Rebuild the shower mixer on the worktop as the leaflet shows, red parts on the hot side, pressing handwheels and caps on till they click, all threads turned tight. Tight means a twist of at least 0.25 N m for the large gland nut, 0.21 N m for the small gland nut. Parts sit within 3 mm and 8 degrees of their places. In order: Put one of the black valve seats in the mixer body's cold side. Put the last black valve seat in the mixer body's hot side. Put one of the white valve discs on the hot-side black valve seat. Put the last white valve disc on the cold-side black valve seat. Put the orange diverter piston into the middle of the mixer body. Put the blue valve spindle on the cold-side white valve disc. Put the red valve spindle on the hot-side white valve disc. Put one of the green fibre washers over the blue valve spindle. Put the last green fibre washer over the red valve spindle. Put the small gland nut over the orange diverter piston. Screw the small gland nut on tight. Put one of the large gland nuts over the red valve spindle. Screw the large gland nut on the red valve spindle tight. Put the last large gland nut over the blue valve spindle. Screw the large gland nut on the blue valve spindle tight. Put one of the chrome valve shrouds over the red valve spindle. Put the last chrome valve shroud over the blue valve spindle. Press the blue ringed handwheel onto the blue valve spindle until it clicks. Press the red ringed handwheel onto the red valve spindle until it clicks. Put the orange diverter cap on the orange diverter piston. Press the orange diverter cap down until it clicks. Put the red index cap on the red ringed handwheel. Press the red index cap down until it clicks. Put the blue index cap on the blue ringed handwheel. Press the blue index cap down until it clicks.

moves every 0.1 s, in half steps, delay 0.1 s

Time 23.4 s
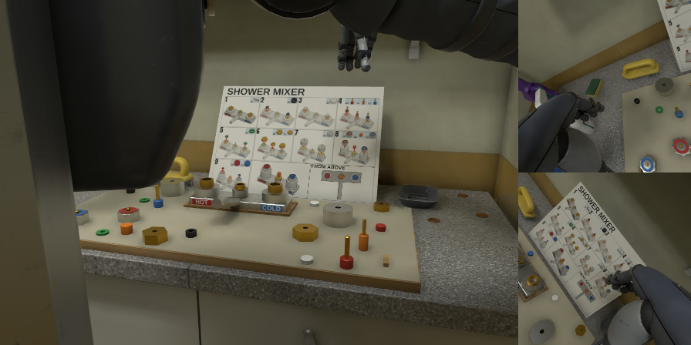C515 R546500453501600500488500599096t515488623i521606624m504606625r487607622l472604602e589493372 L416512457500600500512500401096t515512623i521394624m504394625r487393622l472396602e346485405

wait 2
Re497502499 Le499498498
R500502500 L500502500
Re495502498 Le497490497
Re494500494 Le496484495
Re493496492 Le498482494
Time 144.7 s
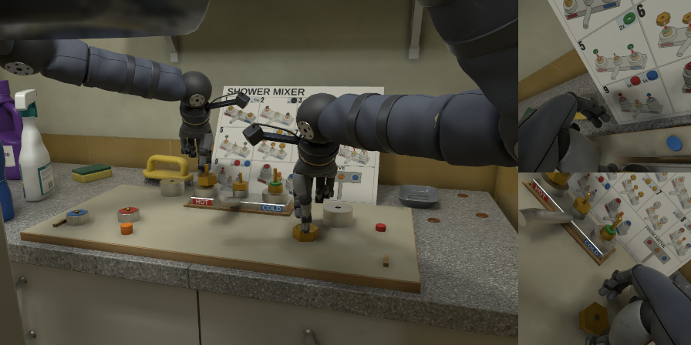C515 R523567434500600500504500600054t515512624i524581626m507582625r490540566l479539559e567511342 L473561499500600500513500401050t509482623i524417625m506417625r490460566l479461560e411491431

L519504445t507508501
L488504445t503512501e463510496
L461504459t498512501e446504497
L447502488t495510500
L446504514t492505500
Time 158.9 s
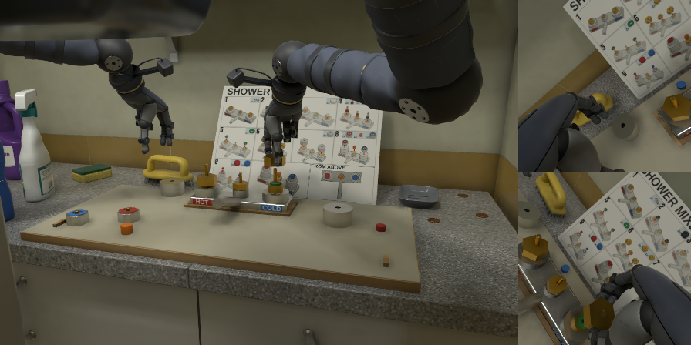C515 R511547472500600500486500599035t515521624i524571625m507571625r490543556l478541551e555505379 L445543487500600500469500405072t515497624i524410625m506410625r490460566l478461559e367477428

R500514500
R500520500
R498526501
R497530499
R499532498
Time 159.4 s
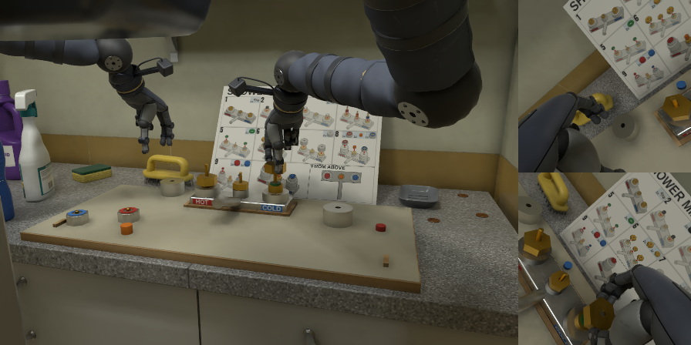C515 R511552472500600500486500599035t515521624i524571625m507571625r490543556l478541551e554506378 L445543487500600500469500405072t515497624i524410625m506410625r490460566l478461559e366477428

R500528500
R500522500
R500514500
R500508500
hold
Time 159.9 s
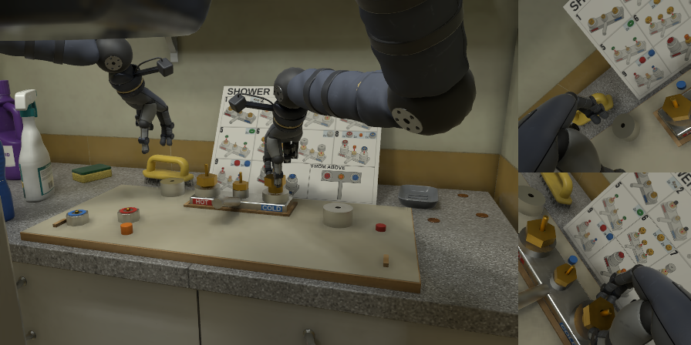C515 R511559472500600500486500599035t515520624i524571625m507571625r490543556l478541551e552508377 L445543487500600500469500405072t515497624i524410625m506410625r490460566l478461559e366477428

R502506499 L500500500
hold
hold
R502496499
R502484499
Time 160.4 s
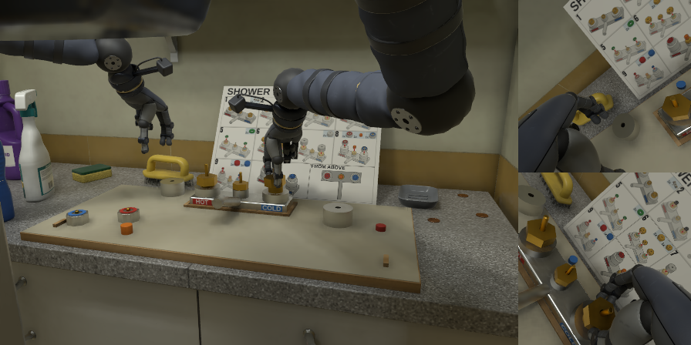C515 R511559472500600501486499599035t515520624i524571625m507571625r490543556l478541551e552508377 L445542487500600500469500405072t515497624i524410625m506410625r490460566l478461559e366477428

R502468499
R500454500
R499454498
R499462498
R500478500
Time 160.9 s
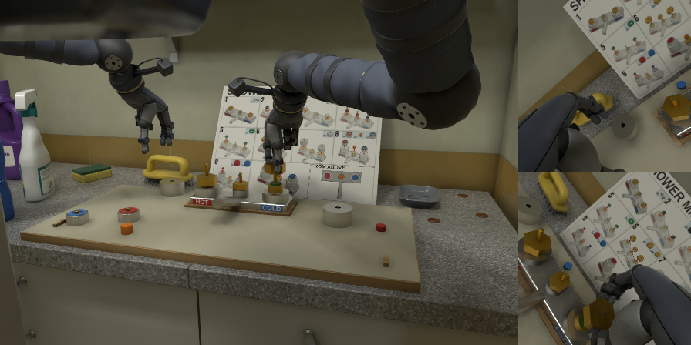C515 R511550472500600500486500599035t515521624i524571625m507571625r490543556l478541551e554506378 L445542487500600500469500405072t515497624i524410625m506410625r490460566l478461559e366477428

R501490502
R500496500498500501500
R500498500
hold
hold
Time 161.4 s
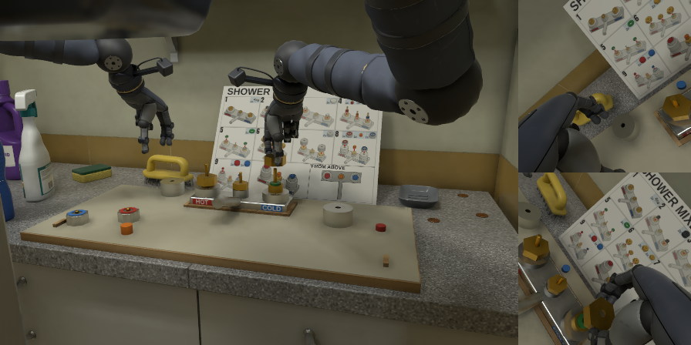C515 R511547472500600500486500599035t515521624i524571625m507571625r490543556l478541551e555505379 L445542487500600500469500405072t515497624i524410625m506410625r490460566l478461559e366477428

hold
R502504499502502499500
R502510499
R499514498e502498499
R500520500
R502526499
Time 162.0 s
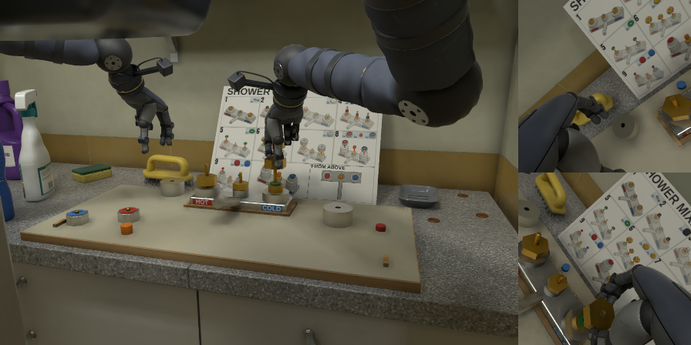C515 R511549472500600500487500599035t515521624i524571625m507571625r490543556l478541551e555505378 L445542487500600500469500405072t515497624i524410625m506410625r490460566l478461559e366477428

R500532500
R500532500
R499528498
R499522498
R498514501
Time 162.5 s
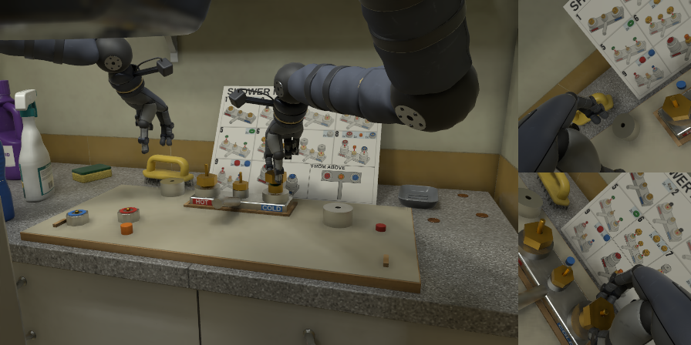C515 R511557472500600500487500599035t515521624i524571625m507571625r490543556l478541551e553507377 L445543487500600500469500405072t515497624i524410625m506410625r490460566l478461559e366476428

R500508500
R500504500
hold
hold
hold
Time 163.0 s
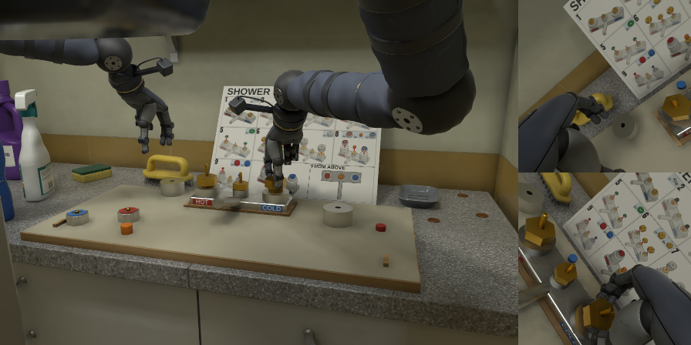C515 R511560472500600500487500599035t515521624i524571625m507571625r490543556l478541551e552508377 L445542487500600500469500405072t515497624i524410625m506410625r490460566l478461559e366476428

R500500500t501512498i499494499m500495498
R500502500t501500500i500499500m500499500
Rt500499500i500501500m500501500
Rt500498500i500503500m500503500
Rt500497500i500504500m500504500
Rt500493500i500508500m500508500r500499502l500499501
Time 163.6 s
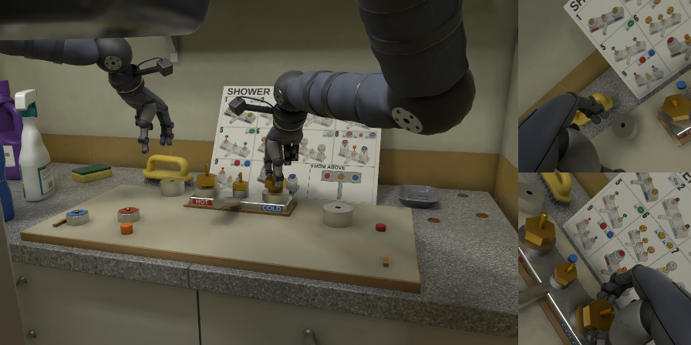C515 R511560472500600500487500599041t515518625i524573626m507573625r490543556l478541551e552508377 L445542487500600500469500405072t515497624i524410625m506410625r490460566l478461559e366476428

Rt500492500i500510500m500509500r500496503l501497503
R505500502t500495500i500507500r500499505l501498505
R530500519r500499504
R545500533l500500502
R508500518r500500502l500500502
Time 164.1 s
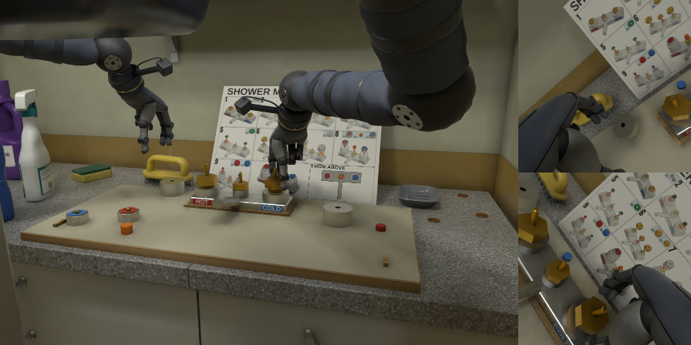C515 R515560475500600500487500599058t515510625i524583626m507583625r490541561l479539556e553507378 L445542487500600500469500405072t515497624i524410625m506410625r490460566l478461559e366476428

R458500495r500500502
R437500496r500500502
R439498512r500500502l501500502
R459498535t505506500r500500502
R484500552t504509500r500500502
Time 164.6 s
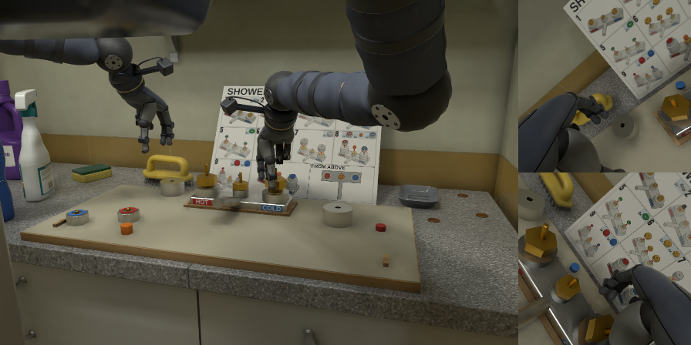C515 R506560477500600500486500599065t514503624i524583626m507583625r490541564l479539558e547507381 L445542487500600501469500405072t515497624i524410625m506410625r490460566l478461559e366476428

R514500552t501511500l500500501
R539500540t497510500
R555500513t494507500
R558502484t492501500
R541504461t492496500
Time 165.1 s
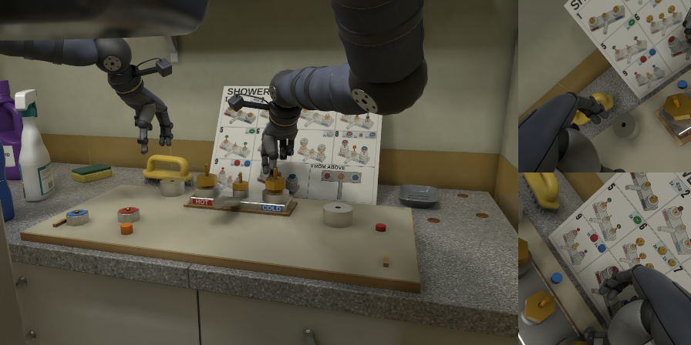C515 R511560487500600500487500599048t519520624i524583626m507583625r490541566l479539560e543503388 L444543488500600500469500405072t515497624i524410625m506410625r490460566l478461559e366476428

R517506445t495491501
R486504448t499488501e524516464
R461502460t502488501e506512479
R449502486t505492500e483510499
R445502512t507496500
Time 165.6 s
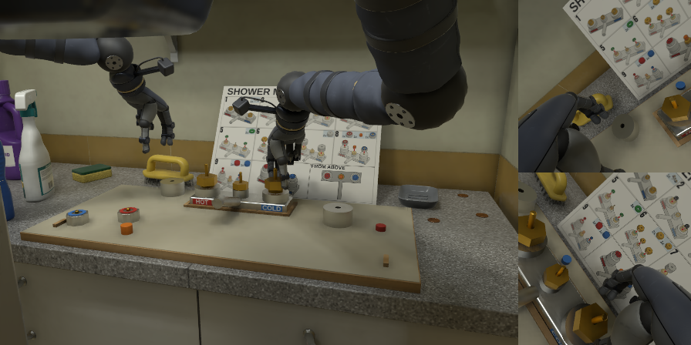C515 R511561476500600500487500599061t508508624i524583626m507583625r490541566l479539560e551507380 L445542487500600500469500405072t515497624i524410625m506410625r490460566l478461559e367476428

R461500534t508502500
R483498550t507507501
R513498551t503510500
R537500540t498511500
R553500514t494509500
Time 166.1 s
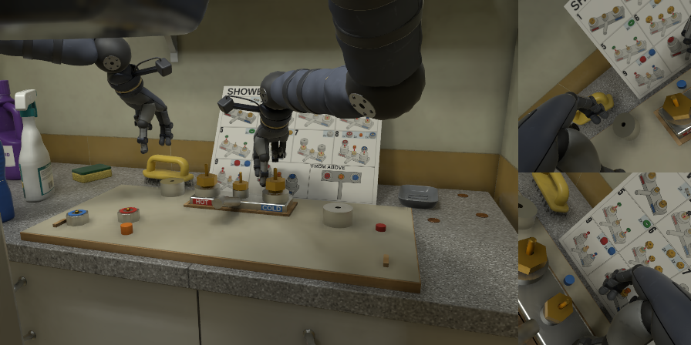C515 R506561485500600500487500599060t524508624i524583626m507583625r490541566l479539560e542505387 L444543487500600500469500405072t515497624i524410625m506410625r490460566l478461559e366476428

R559502486t492503500
R546504461t490497500
R523508444t491490501 L503498497
R488508445t496487501
R461502459t501487501
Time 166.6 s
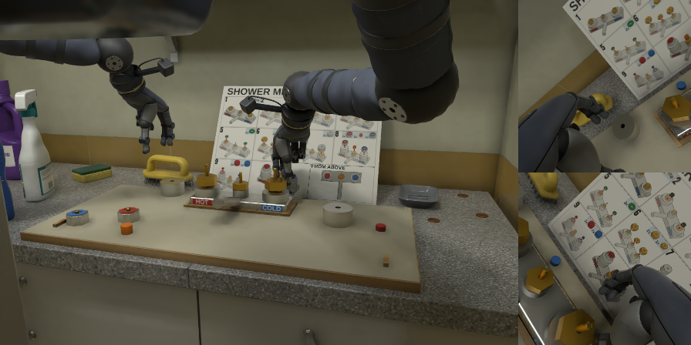C515 R516561479500600500487500599051t510517624i524583626m507583625r490541566l479539560e550505383 L445543487500600500469500405072t515497624i524410625m506410625r490460566l478461559e367476428

R447500486t504491500
R445500512t506496500
R459500535t507501500 L497500503
R483500550t506506501
R515500550t503509500 L501500502
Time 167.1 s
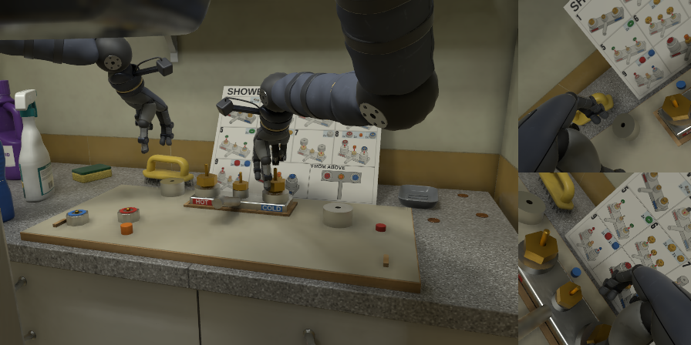C515 R504561480500600500487500599067t517501624i524583626m507583625r490541566l479539560e544507383 L444542487500600500469500405072t515497624i524410625m506410625r490460566l478461559e366476428

R541500539t498511500
R556500515t494510500e525484504
R561502488t491504500
R545506459t490497500
R522508440t492491501 L505498496
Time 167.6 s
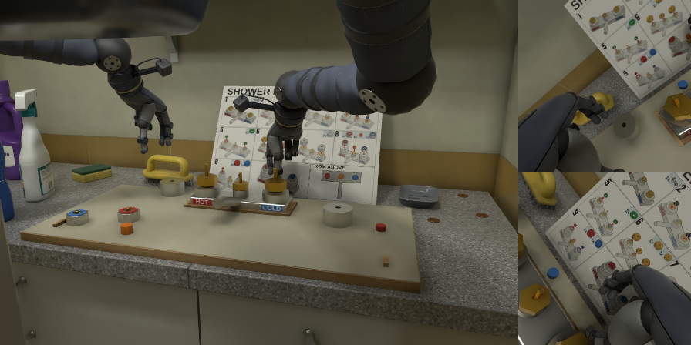C515 R514560486500600501487499599047t517521623i524583626m507583625r490541566l479539560e546503387 L444543488500600500469500405072t515497624i524410625m506410625r490460566l478461559e366476428

R488506432t497488501 L501498496
R468502437t501489501
R472500461t503492500
R489500487t503498500
Rt503501500
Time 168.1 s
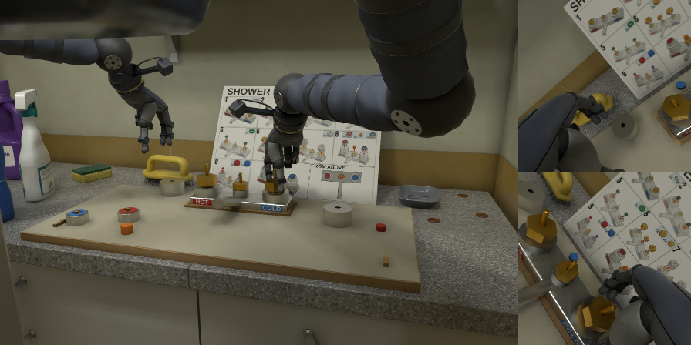C515 R511561472500600501487499599061t512508624i524583626m507583625r490541566l479539560e552509376 L445542487500600500469500405072t515497624i524410625m506410625r490460566l478461559e367477428

Rt502503500
hold
Rt501501500
hold
hold
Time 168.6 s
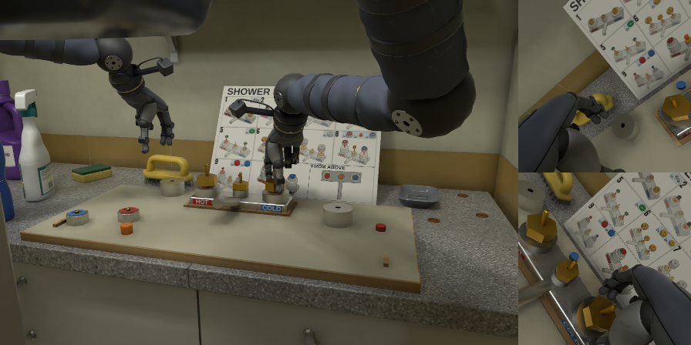C515 R511561472500600500487500599058t515510624i524583626m507583625r490541566l479539560e552509376 L445542487500600500469500405072t515497624i524410625m506410625r490460566l478461559e366477428

R500500500
hold
hold
hold
R500498500500486500500t500505500i500495500m500495500
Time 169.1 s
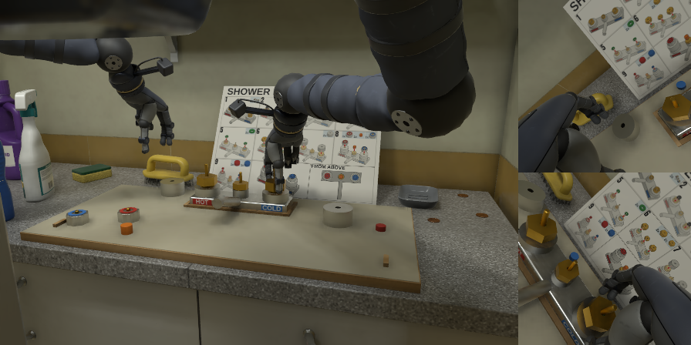C515 R511561472500600500487500599058t515510624i524583626m507583625r490541566l479539560e552509376 L445542487500600500469500405072t515497624i524410625m506410625r490460566l478461559e366477428

R501496502500472500500
R501496502500476500500t500505500i500495500m500495500
R500498500500486500500t500504500i500494500m500495500
Rt500504500i500494500m500494500
R500500500500498500500t500504500i500494500m500494500
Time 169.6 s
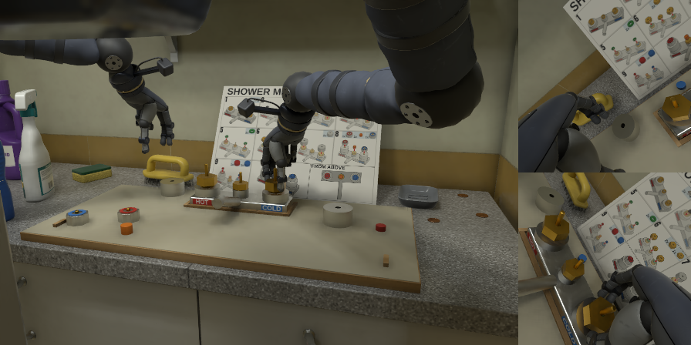C515 R511561472500600500470500596044t515516624i524575626m507576626r490541566l479539560e554506378 L445542487500600500469500405072t515497624i524410625m506410625r490460566l478461559e366477428

Rt500504500i500494500m500494500
Rt500504500i500499500m500500499
Rt500501500i499497499m500498499 L500500500
Rt501513498i499491498m499493498r500500499l500501499
Rt502525493i498485496m499486496r500500497l501500497
Rt503533489i498481495m499482494l501500497
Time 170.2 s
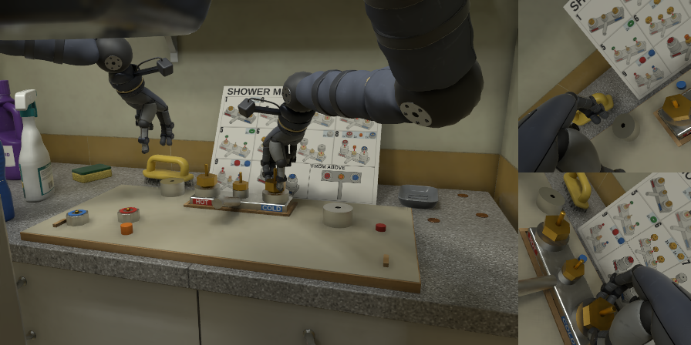C515 R511561472500600500470500595036t515520624i524571626m506572625r490541565l479539559e554506378 L445542487500600500469500405072t515497624i524410625m506410625r490460566l478461559e366477428

Rr500500497l501500497
Rt503533489i498480495m499482494r500500497l501500497
Rr500500497
Rr500500497l500500498
R499500498500504500500
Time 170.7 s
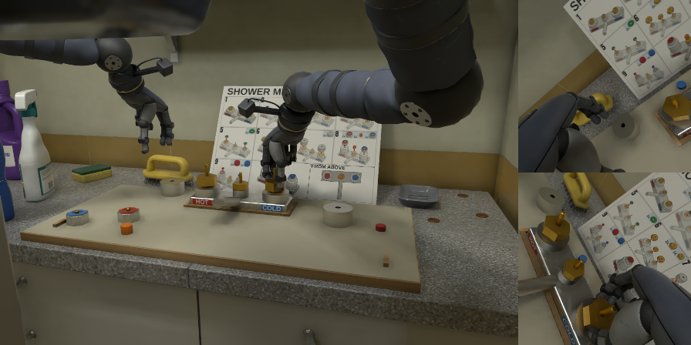C515 R511561472500600500470500595034t515521624i524571626m506571625r490540560l480539554e555506378 L445542487500600500469500405072t515497624i524410625m506410625r490460566l478461559e366477428

R501500497500510500500r500501497l500501498
R501500497500512500500
R502500499500512500500
R502500499500512500500r499501499l500501499
R501500497500516500500
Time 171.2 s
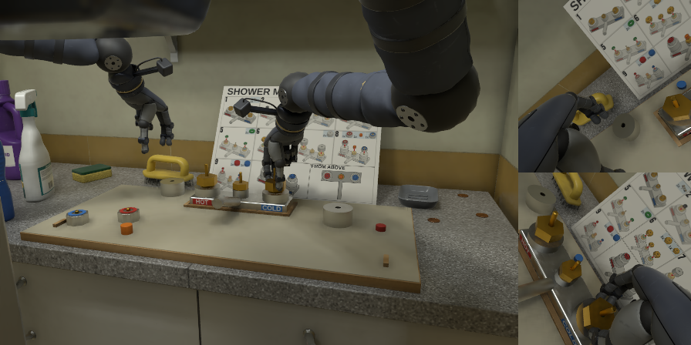C515 R511561472500600501479499598034t514521624i524570626m506571626r491541557l479540552e553507377 L445543487500600500469500405072t515497624i524410625m506410625r490460566l478461559e366477428

R501500497497540499500
R501502497497564499500r500501499l500501499
R501502497500576500500e444526502
R501502497500578500500
R501502497499580498500
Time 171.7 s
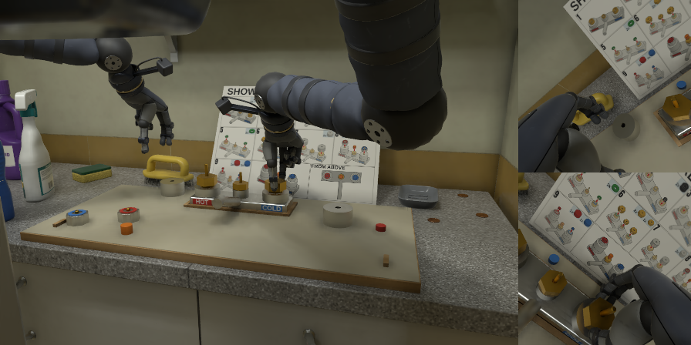C515 R511561472499600500527500596034t513521624i525570626m506571626r490542556l478542551e545512376 L445542487500600500469500405072t515497624i524410625m506410625r490460566l478461559e366476428

R501502497497580499500
R503502497497580499500t508533489i497482494r500501500
R502502495497576499500e434490535
R502500493497548499500t513534489i497484495m499480493
R499500498500518500500t514533489i496483495m500485494
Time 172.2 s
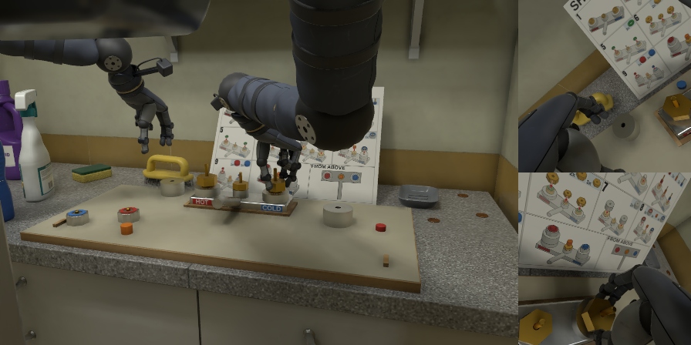C515 R512561472500600500582500557031t507523623i526569625m505569625r490543556l478542551e526514383 L445543487500600500469500405072t515497624i524410625m506410625r490460566l478461559e366477428

Rt516532489i495482494
hold
hold
Rt517533489i496481494
hold
R498500501t519533488
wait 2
R498500501500518500500t520533488i496480493
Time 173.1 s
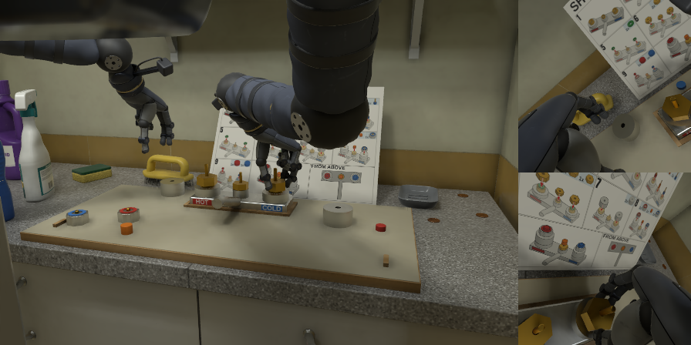C515 R512561472500600500584500555031t509523623i525569626m506568625r490543556l478542551e524513384 L445542487500600500469500405072t515497624i524410625m506410625r490460566l478461559e366477428

R498500501500530500500e480484522
R499500503499522498500
hold
Rt521533487i494479493
hold
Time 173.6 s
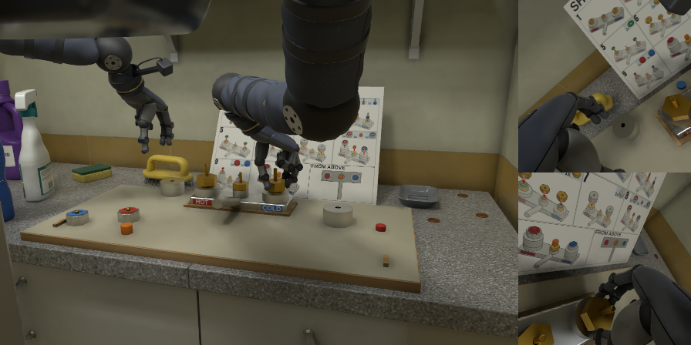C515 R512561472500600500590500544031t509523623i526569625m506568625r490543556l478542551e522511386 L445542487500600500469500405072t515497624i524410625m506410625r490460566l478461559e366476428

R497500503500506500500
R497500503500518500500e491488516
R497500503500530500500e488480525
R497500503500524500500
hold
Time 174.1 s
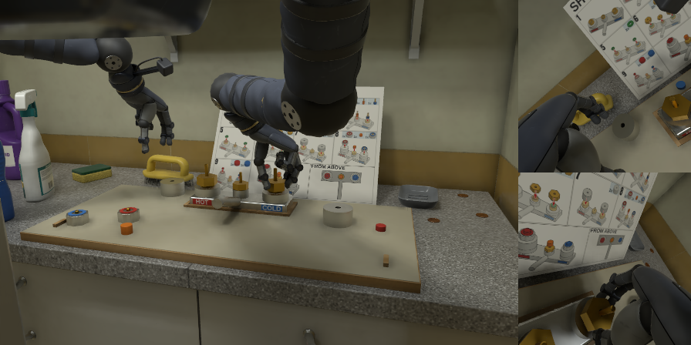C515 R512561472500600500594500535031t509523623i524570625m505568625r490543556l478542551e521509389 L445542487500600500469500405072t515497624i524410625m506410625r490460566l478461559e366477428

hold
R499500503501520502500e489484518
R499500503500532500500
R497500503500524500500e486480522
hold
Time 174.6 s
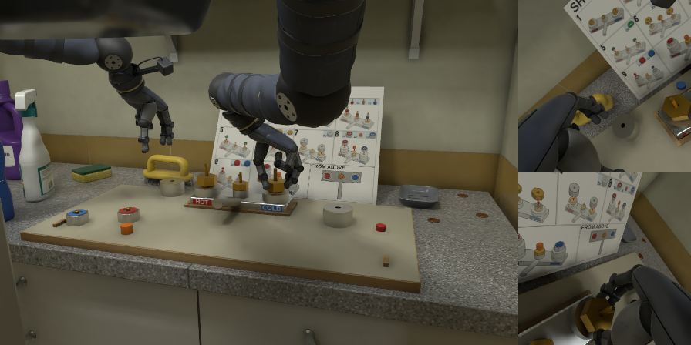C515 R512561471500600500597500523031t508523623i524570625m506567624r490543556l478542551e519507392 L445542487500600501469500405072t515497624i524410625m506410625r490460566l478461559e366476428

hold
hold
R497498503t513517496i497488497m500494498 L501510510
R498496505t499500500i500499500m500499500e499490511 L505522520
Rt500498500i500501500m500501500 L511538532
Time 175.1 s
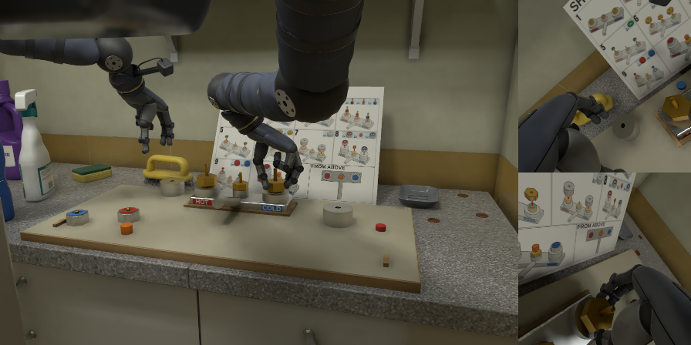C515 R512561472500600500598500521031t507523623i524571625m506567625r490543556l478542551e520506393 L445543488500600500469500405072t515497624i524410625m506410625r490460566l478461559e367477428

R499496503t502497500i500503500m500502500 L514548542500502500500
Rt502497500i500504500m500503500 L514556548
R498496501500500500500t504493501i499507500m500508500r500499502l500499501 L514560548500502500500
R502486499500488500500t507485501i499514500m500518500r500500504l501498505e523500499 L513556538
R508476497500474500500t506485501i500515500m501518500r500499504l500499504 L508544525502502499500
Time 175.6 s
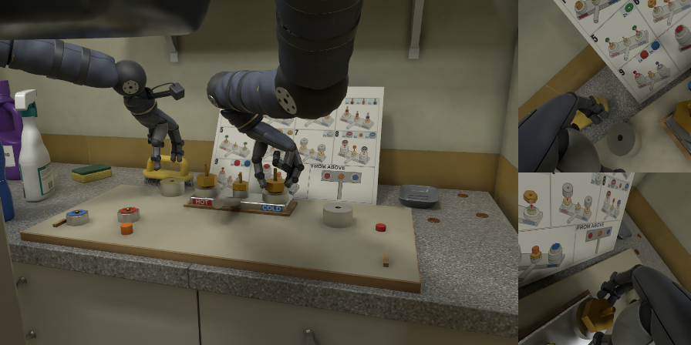C515 R511560472500600500598500519042t507517623i524576626m506573625r490543556l478541551e520505393 L448557499499600500468499405072t515497624i524410625m506410625r490460566l478461559e379483431

R525474485500466500500t504490501m501511500r500497504l501498504 L504528511502502499500
R540478469500464500500t502497500i500504499r500497504l500499504 L503514501
R555492458500466500500r500499505l500499504
R562506453500466500500
R564514453498466501500t501500500r500500502
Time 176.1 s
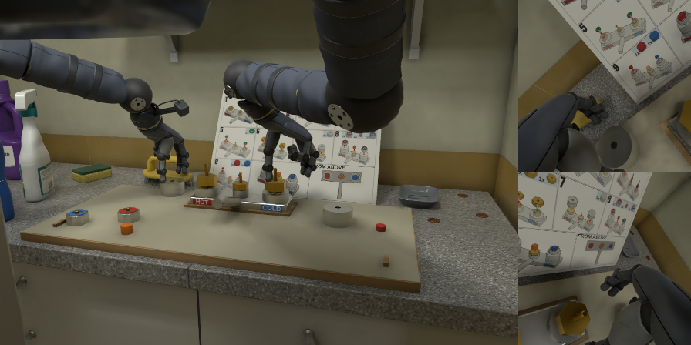C515 R519555467500600500588499547072t514503624i524590625m506590625r490540564l478539558e538509384 L450564502500600500467500406072t515497624i524410625m506410625r490460566l478461559e384486431

R565516455498466501500r500500501
R565516455501466502500
R563518455501466502500
R549522464500466500500
R531524474500468500500
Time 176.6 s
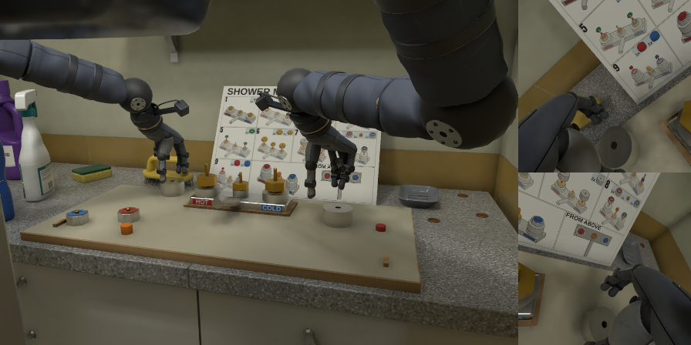C515 R538560453500600500566500575072t515503624i524591625m507590625r490540566l478539559e563509362 L450564502500600500467500406072t515497624i524410625m506410625r490460566l478461559e384486431

R515520489500478500500 L498500501
R506512498500488500500
hold
hold
hold
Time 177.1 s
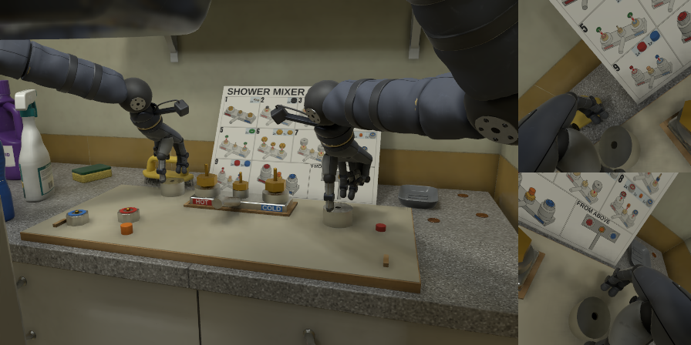C515 R541564451500600500554500584072t515503624i524591625m507590625r490540566l478539559e567507359 L449564503500600500467500406072t515497624i524410625m506410625r490460566l478461559e384486431

L500506500t500494500i500504500m500504500e503496503
L500516500i500505500m500505500
L500526500t500494500i500505500m500505500
L499530498t500495500i500505500m500505500
L497522499t500495500i500505500m500505500
